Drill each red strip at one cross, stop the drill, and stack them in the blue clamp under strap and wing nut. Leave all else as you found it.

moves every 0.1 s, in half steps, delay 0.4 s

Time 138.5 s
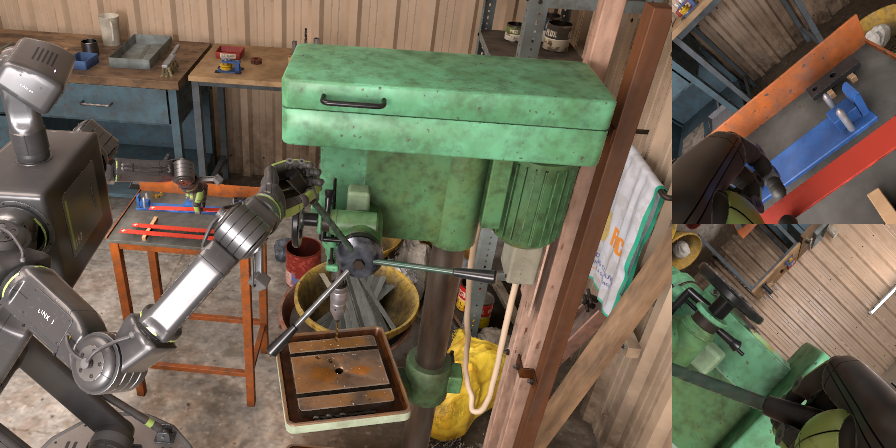C532 R497635490583499555446517582000t517553619i520561625m504545621r488552622l472552609e420679424 L400775693500600500492500400007t518469607i518439608m506455563r490458556l478458551e328710639

Rl500501500
hold
hold
Rl500499500
Rl502499500
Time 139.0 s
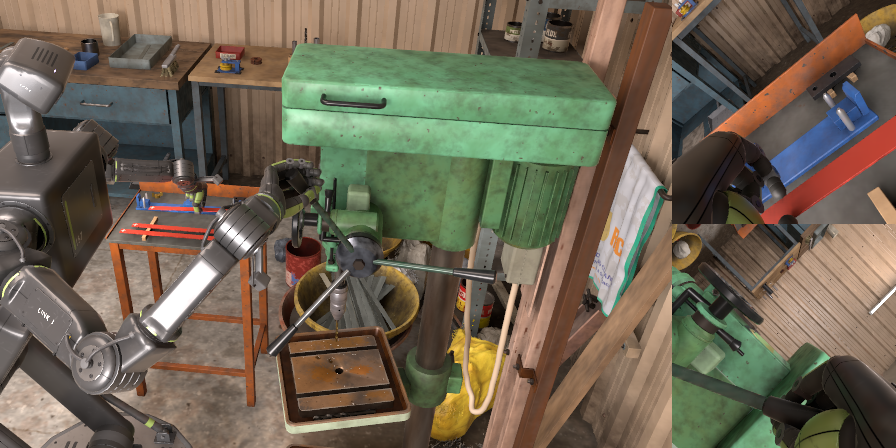C532 R497635490583499555446517582000t517553619i520560625m504545621r488552622l471551609e420679424 L400775692500600500492500400007t518469607i518439608m506455563r490458556l478458551e328710639

hold
Rl501500500
L499486496503500501500
L499466496506500500500
L502446493512500498500
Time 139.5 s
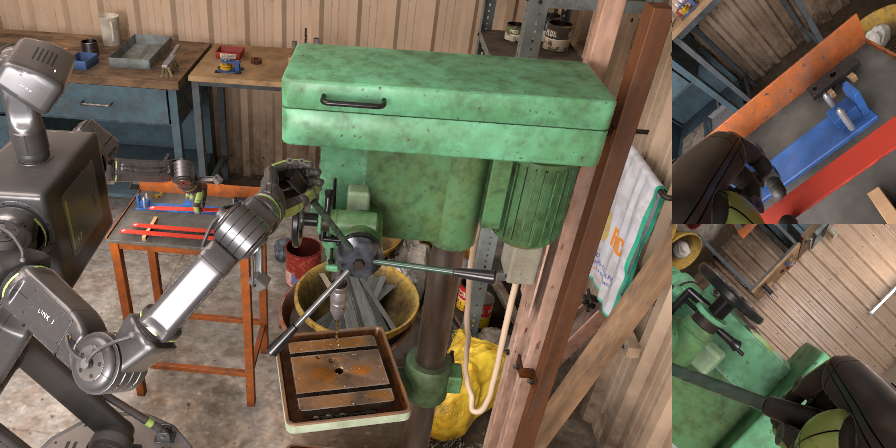C532 R497635490583499555446517582000t517553619i520561625m504545621r488552622l471552609e420679424 L400775692500600500492500400007t518469607i518439608m506455563r490458556l478458551e328710639

L507426485518504497500
L522426466519512499500e485484501
Rl499500500 L543452439513524500500e496486506
L565480416506534498500e508494510
L575494404502540499500
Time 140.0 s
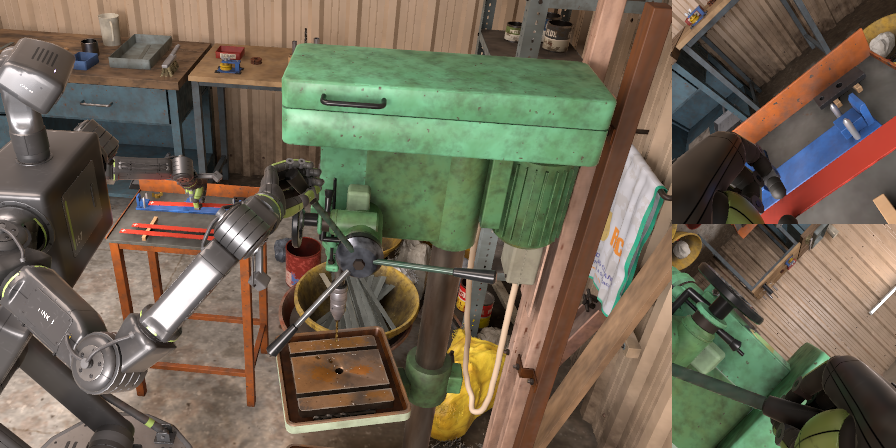C532 R497635490583499555446517582000t517553619i520560625m504545621r488552622l472552609e420679424 L400769692500600504492505400007t518469607i518439608m506455563r490458556l478458551e326709638

Rl501500500 L579500398500542500500
Rl502500500 L579500398499542498500
L579500398501544497500e544506520
L579500398502544499500e554504525
Rl500499500 L577500398500542500500e561510520
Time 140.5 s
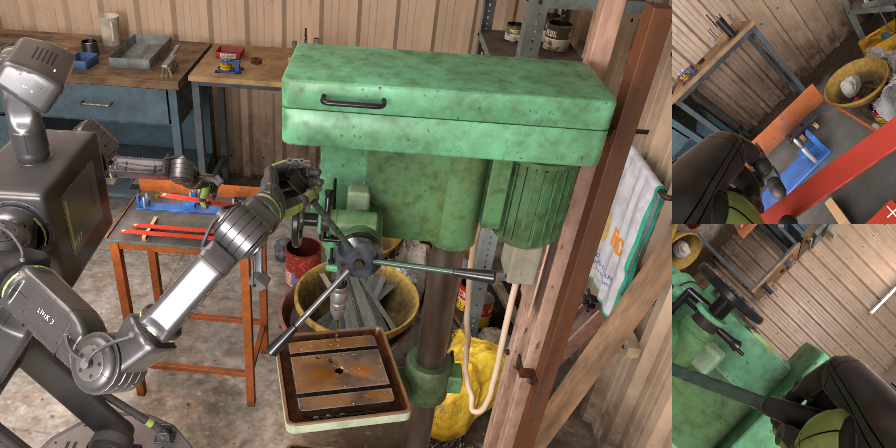C532 R497635490583499555446517582000t517553619i520561625m504545621r488552622l470552609e420679425 L413759675505599514469515406007t518469607i518439608m506455563r490458556l478458551e327707640

Rm501498499 L577500398499542498500e565516514
L578502400499542498500e569520506
Rt504520487l500501500 L575502399500542500500e572526499
L571502394500542500500e570532489
Rt503520488 L563506389500542500500e568536481
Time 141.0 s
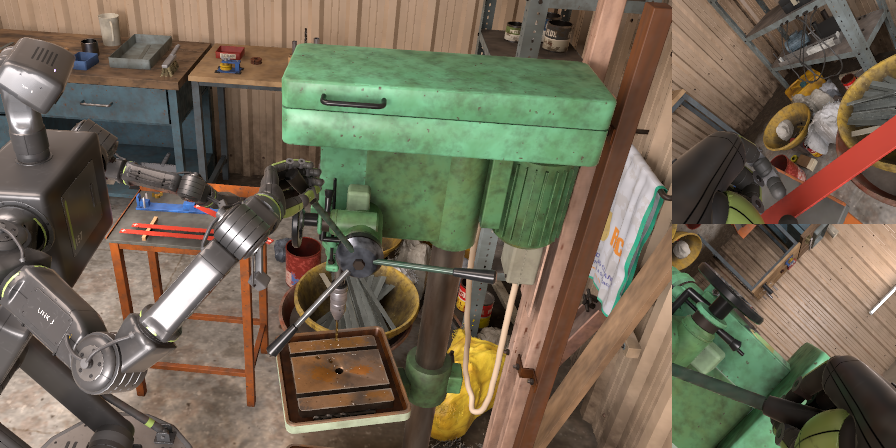C532 R497635490583499555446517582000t517553618i520561625m504545621r488552622l472552609e420679424 L435760647510599512434516426007t518469607i518439608m506455563r490458556l478458551e340710645

Rl502499500 L553510384501542502500e565536474
Rm500497499 L542514379501542504500
Rl501499500 L533516377500542506500
L525518373500540506500
Rm500496498 L522520370502540506500
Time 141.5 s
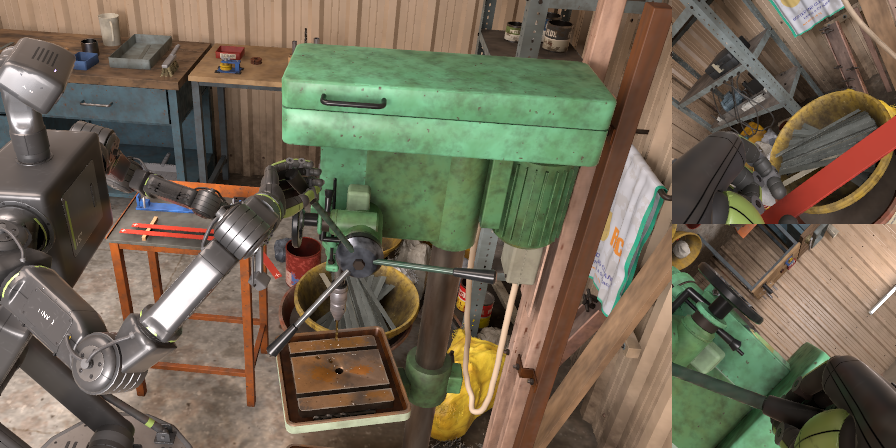C532 R497634490583499555446517582000t517553618i520561625m505545622r488552622l471553609e420679424 L455762618514599508411516458007t518469607i518439608m506455563r490458556l478458551e359718643

Rt503520487r500499500 L520520371503540507500
L521518373503540507500e564522444
L520518375502538506500e564516442
L519520373502538506500
Rl499500500 L519520373503538507500
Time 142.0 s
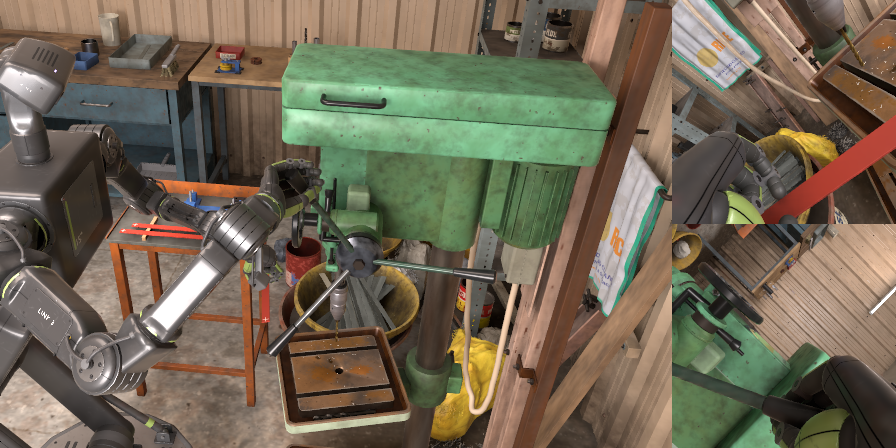C532 R497634490583499555446517582000t517553619i520561625m505545622r488552622l472552609e420679424 L464767584512599505401512495007t518469607i518439608m506455563r490458556l478458551e375728630

L518518378501538508500
L517516387500536506500
Rl501501500 L519518401501530504500
Rl502500500 L527522419501520504500
L535524440501512502500
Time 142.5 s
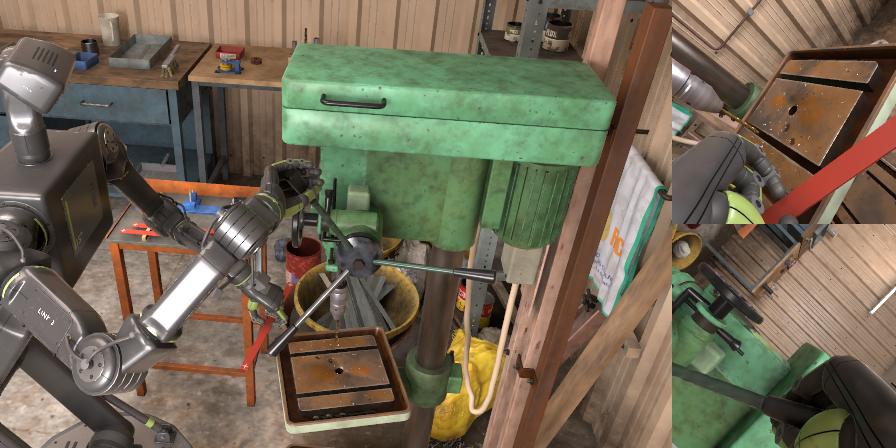C532 R497634490583499555446517582000t517553619i520561625m505545622r488551622l471552609e420679424 L469774549507600506405504532007t518469607i518439608m506455563r490458556l478458551e392733612

L534522464498506501500t499494497i502508495r500499500
Rl500499500 L525516482
Rt503520488 L512506493
hold
Rl500501500 L498496501
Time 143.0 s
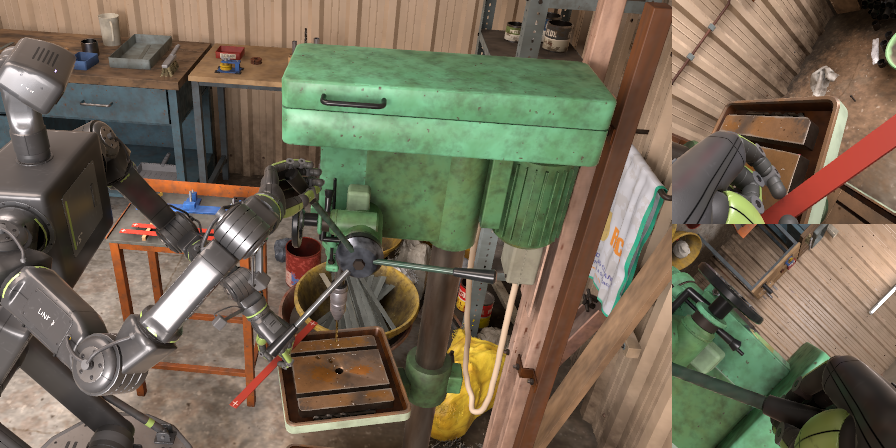C532 R497634490583499555446517582000t517553618i520561625m505545622r488551622l472552609e420679424 L476781523503600506416499555007t518469607i518439608m506455563r490458556l478458551e407731592

Rm500496497
hold
Rl501499500
Rm500496498 L498498501
hold
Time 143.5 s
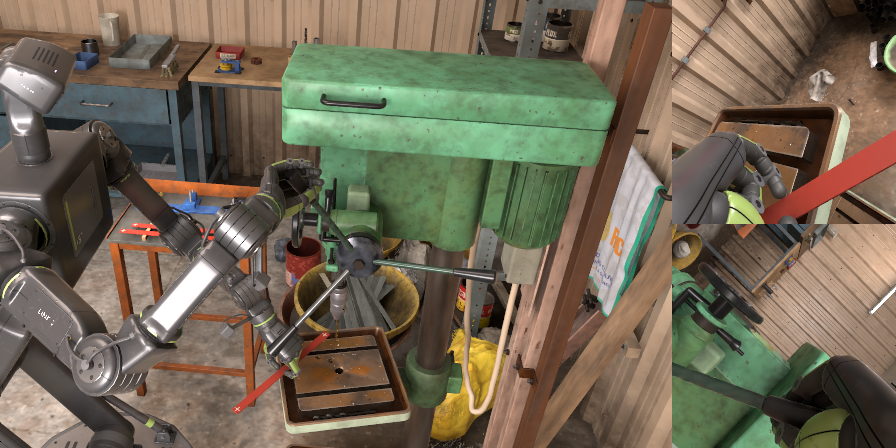C532 R497634490583499555446517582000t517553619i520561625m505545622r488551622l471552609e420679424 L479783522503600505416500555007t517469607i519439608m506455563r490457556l478458551e407731591

hold
hold
hold
hold
hold
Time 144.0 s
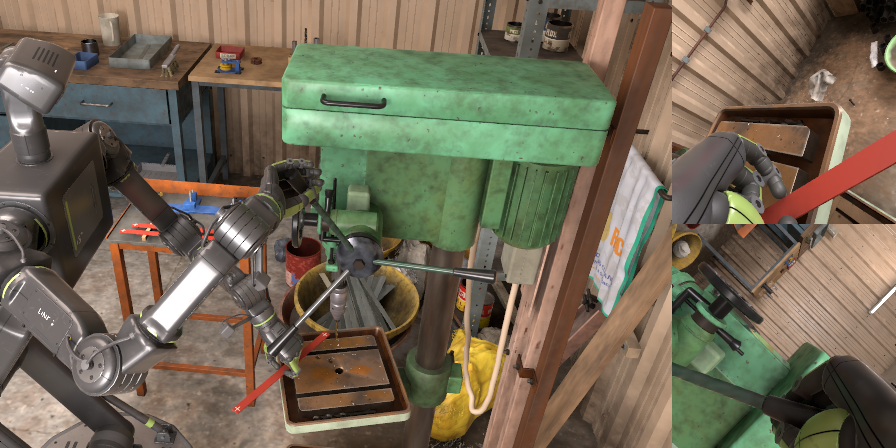C532 R497634490583499555446517582000t517553619i520561625m505546622r488551622l471552609e420679424 L479783522503600505416500555007t517469607i519439608m506455563r490457556l478458551e407731591

hold
hold
hold
Rl500500499
hold
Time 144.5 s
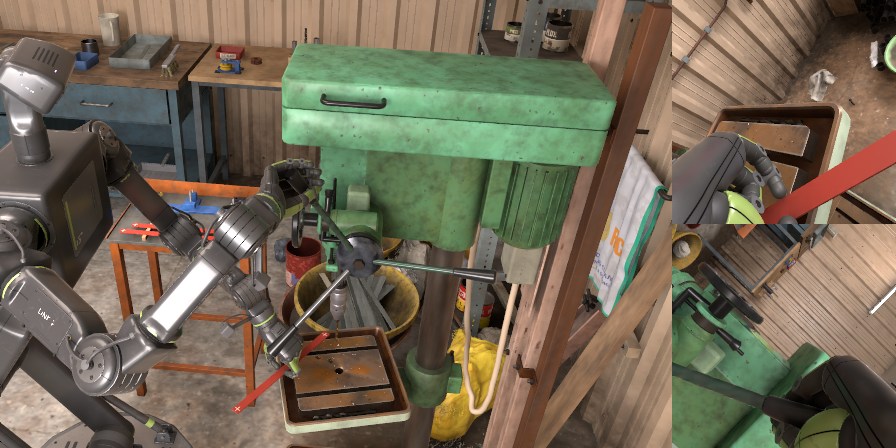C532 R497634490583499555446517582000t517553619i520561625m505546622r488551622l471552609e420679424 L479783522503600505416500555007t517469607i519439608m506455563r490457556l478458551e407731591

L505508496500496500500
Rt503520487l502499500 L515520488496490501500
Ri500482494 L523524483496490501500
L528518483498492501500
R485506495500500494500l499500500 L530510482
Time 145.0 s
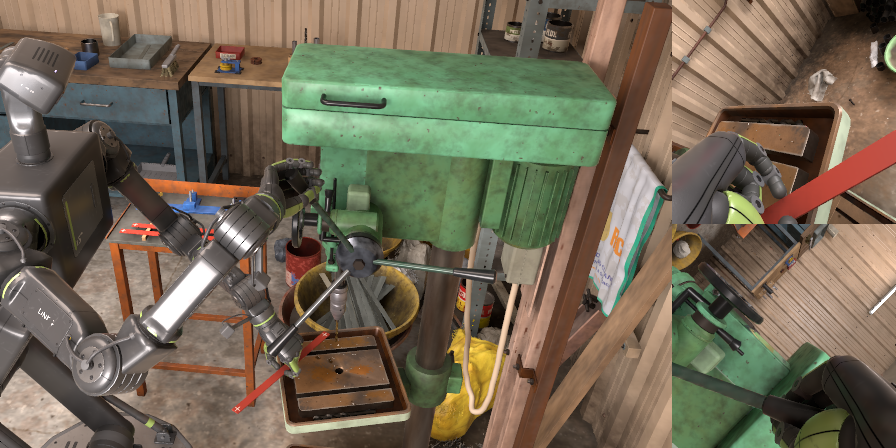C532 R497634490583499555446517582000t517553619i520561625m505546622r488551622l471552609e420679424 L479783522503600505416500555007t517469607i519439608m506455563r490457556l478458551e407731591

R473514497499500485500l499500500 L527506481
R459526498497500474500r500500499 L518504485t501494496i501507496
R446536499497498465500r500497498l501500500 L508504493
R438550500497498456500r501496498 L504506499
R436560500494500451500 L502508499
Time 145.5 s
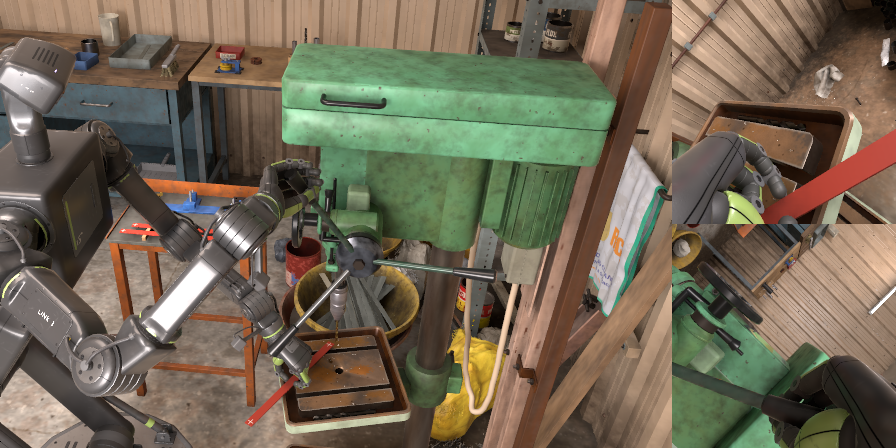C532 R495635490583496555446518582000t518554618i522561625m505545622r488551622l472551609e418681423 L486789517501600503413499548007t517469607i519439608m506455563r490457556l478458551e411728580

R442562500495500453500 L499506498
R455558500496500461500m500495498r499500500
R468546499497500469500 L498498501
R476532498496498478500e474542510
R487518499498498488500
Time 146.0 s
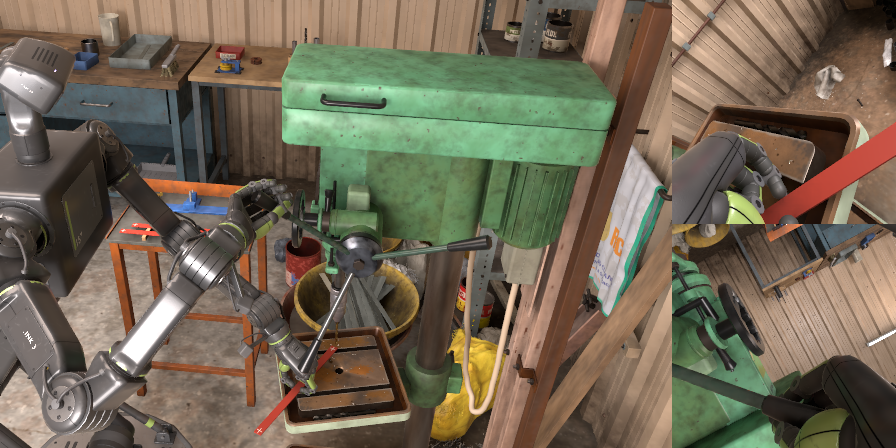C532 R482644491578471556455537582000t518554618i522561625m505545622r488548620l472552609e406696418 L489791516502600503413500548007t517469607i519439608m506455563r490457556l478458551e412727578

hold
R497500497499500498500
hold
hold
hold
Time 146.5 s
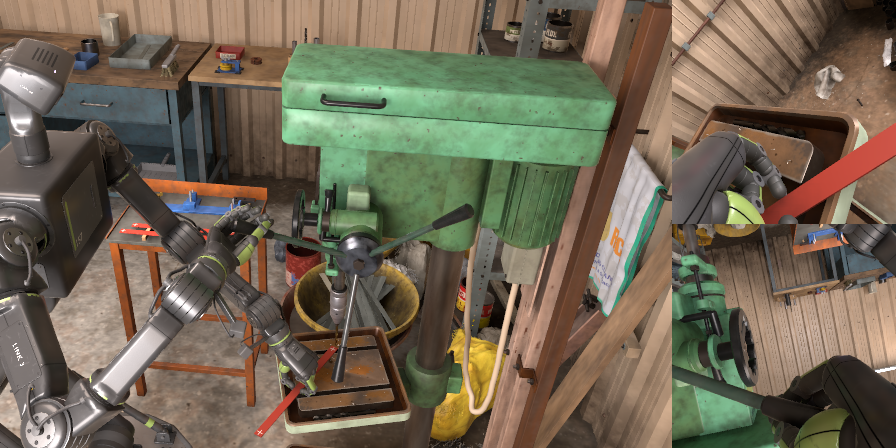C532 R474654492569454557466548581000t518554619i523561625m506545622r487548620l472552609e397709419 L489791516502600503413500549007t517469607i519439608m506455563r490457556l478458551e412728578

hold
L498502501
Ri497481493m499494496r501500501 L498504501
hold
R497498497
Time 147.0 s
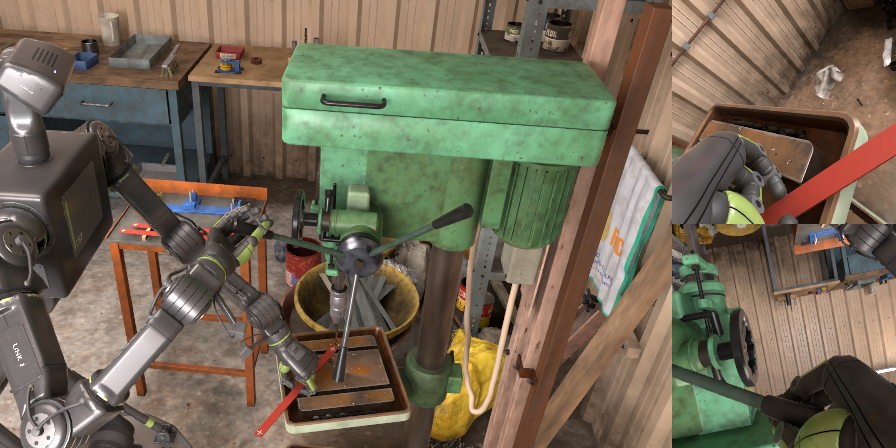C532 R474655492568454557466549581000t518554619i523561625m506545622r487548620l472552609e397709419 L489791516502600503413500549007t517469607i519439608m506455563r490457556l478458551e412728578

Ri500480493m501498499r500499499l500499500
hold
Rr500498499
Ri498480492l501500500
hold
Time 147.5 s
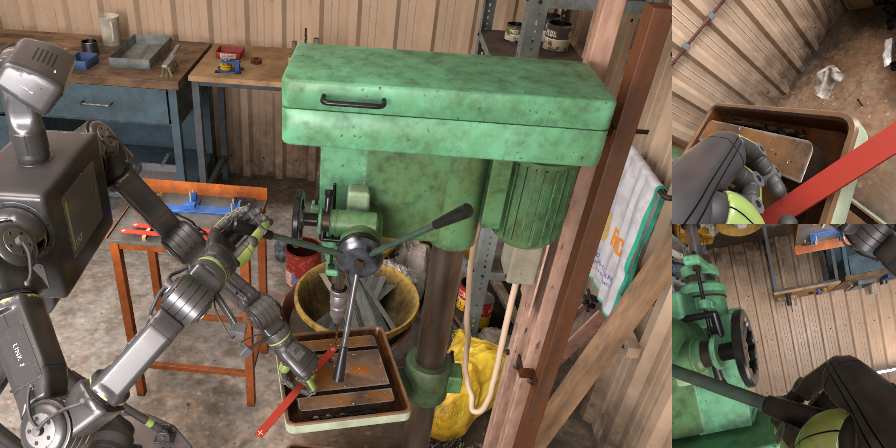C532 R474655492568454556466549581000t517554618i520561625m504543620r488549622l472552609e397709419 L489792516502600503413500549007t517469607i519439608m506455563r490457556l478458551e412728578

Rt502520487
Rr501500500
hold
Rr500499500l500499500
Rr500499500
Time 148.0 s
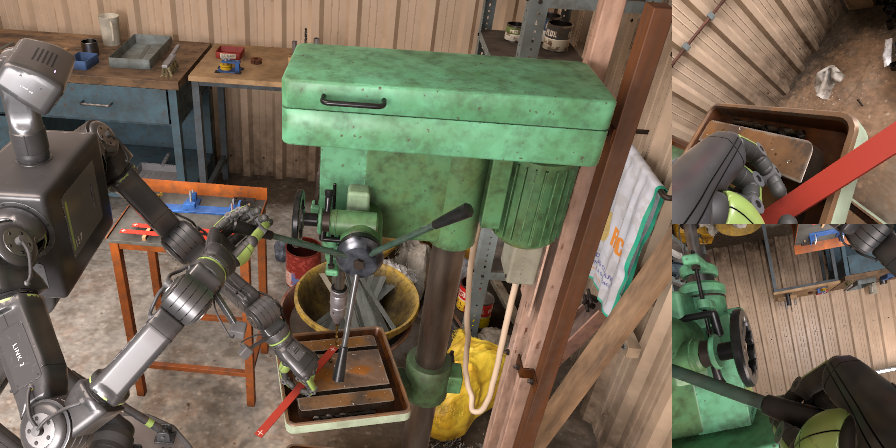C532 R474655492568454557466549581000t518554618i521561625m505543621r488548621l473551609e397709419 L489792516502600503413500549007t517469607i519439608m506455563r490457556l478458551e412728578

hold
Rl500501500
hold
hold
Rl501500500
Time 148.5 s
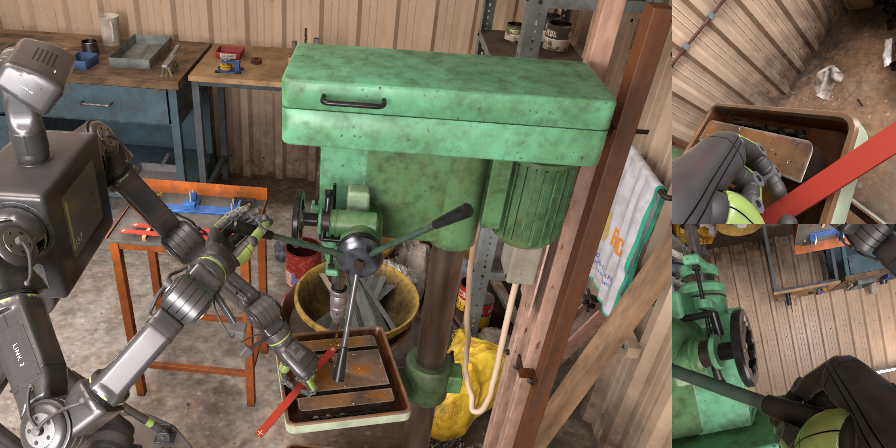C532 R474655492568454556466549581000t517554618i521561625m505544621r488548621l472550609e397709419 L489792516502600503413500549007t517469607i519439608m506455563r490457556l478458551e412728578

hold
hold
Rl499499500
Rm500498499
R495504498499500496500 L498502501
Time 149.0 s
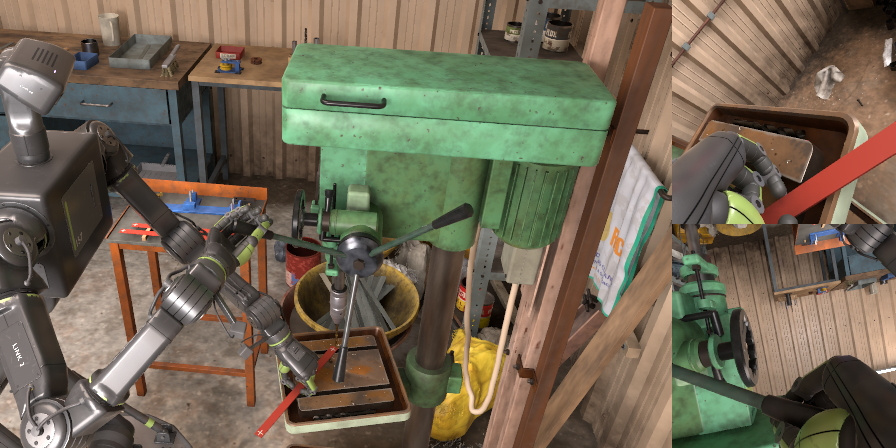C532 R474655492568454556466549581000t517554618i521561625m505544621r488548621l472551609e397709419 L489792516502600503413500549007t517469607i519439608m506455563r490457556l478458551e412728578

R490516497498500490500l501501500 L501500497
R484530497497498482500 L503498497
R480542499497498475500l500501500 L504498494
R478550500497500469500l500499500 L504498494t500497499i500504498
R480554499497500469500r499500500 Lt500499500i500501500
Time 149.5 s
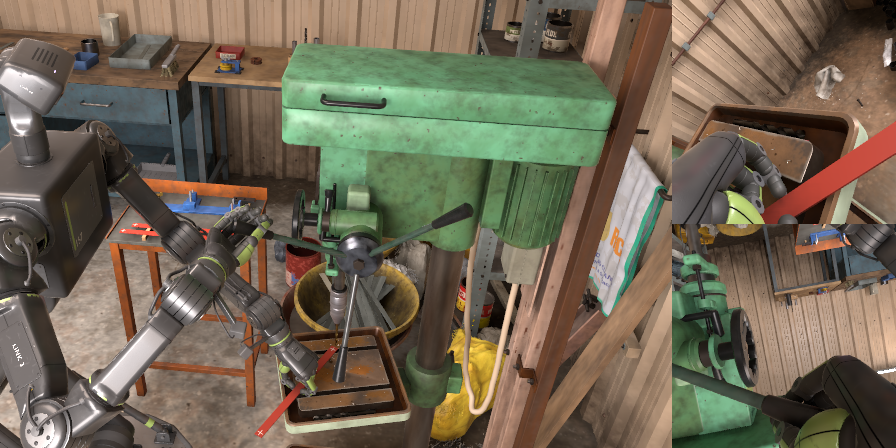C532 R474655492568453556467549581000t517554618i521561625m505544621r488548621l472550609e396709419 L489792516502600503413500549007t517469607i519439608m506455563r490457556l478458551e412728578

R484548497498500473500 Lt500502500i500498500
R489536498499498479500l500501500 Lt500505500i500496500
R491522499497498486500 Lt500504500
R493510498r500501500 L498498501t500502500i499497500m500501505r500502503l500501504
Rl501499500 Lm500501506r500503504l500501503
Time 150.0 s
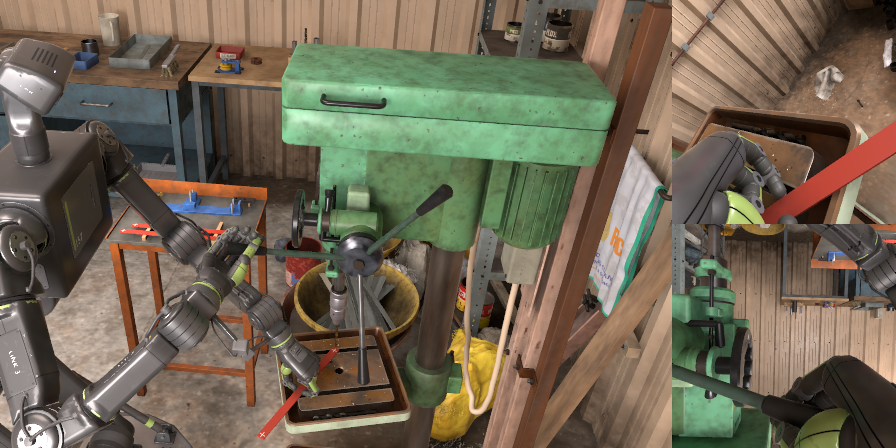C532 R469666492556440558479557579000t517554618i521561625m505544621r488548621l472551609e388721424 L490792514502600503413500549007t517469607i518438608m506455563r490457556l478458551e413727576

Rr501499500 Lm500500506r500502506l501502506
Rr501497499 Lm500500506l501500503
Rt503520488m500498500l499500500 Lm500500505l500500503
Rr500499499 Lr500500502l500500502
Rm500498499 Lm500500502r500500502
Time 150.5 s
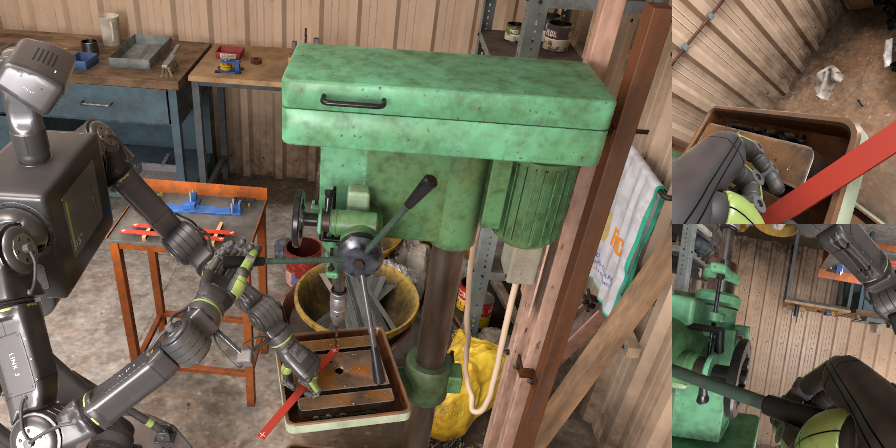C532 R468671492549435558485560579000t517554618i521561625m505544621r487550621l472552609e385725428 L490792514502600503413500549013t517473607i518434608m506456567r490459559l478459553e413727576

Rl501500500 Lr500500502
Rt503520487 Lr500500502l501500501
hold
hold
Ll500501501
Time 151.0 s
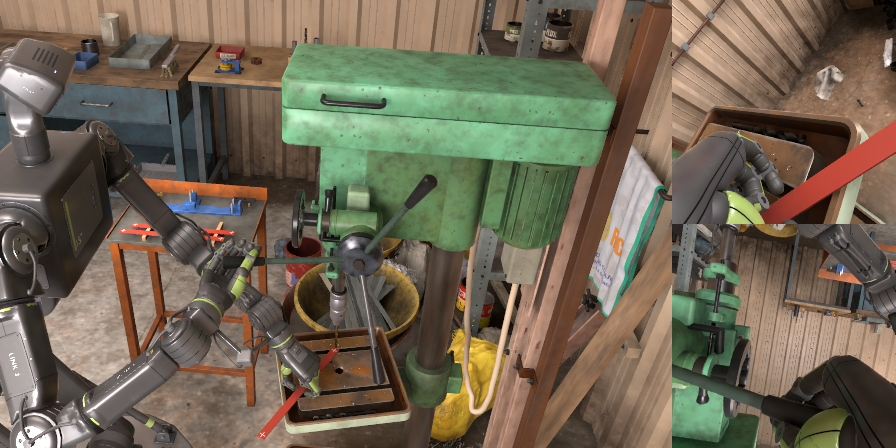C532 R468671492549435558485560579000t517554619i521561625m505544622r488548620l471551609e385725428 L490792514502600503413500549013t517473607i517434608m506456574r490460564l478460558e413727576

hold
Rl499500500
hold
hold
Rl501500500
